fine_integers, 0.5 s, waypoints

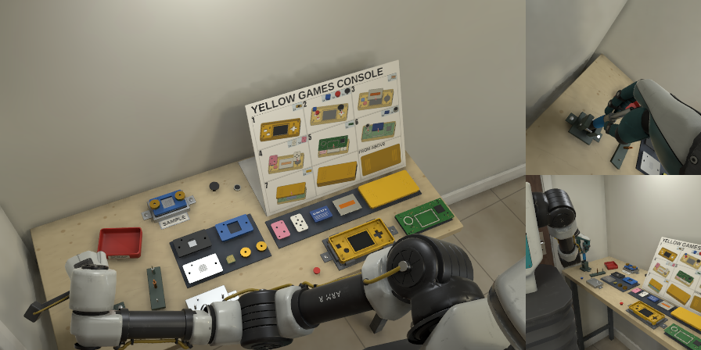R 563 -427 935, 0 0 -100, 29 -96 0, 9, tips 15 35 124, 24 59 125, 7 59 125, -10 40 60, -21 40 54. Base. Camera 361 111 1993, -16 -57 -80, -97 22 4
56291,-42740,93509,-31067,-4570,-40,919,1452,3492,12391,2401,5886,12522,654,5937,12459,-953,4012,5982,-2090,3951,5422,0,0,0

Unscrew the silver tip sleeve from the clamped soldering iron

56214,-42825,93515,-27682,-14762,44,0,1672,5450,11650,2185,4857,12140,586,5218,12128,-1047,4156,5684,-2109,4070,5167,0,3,2
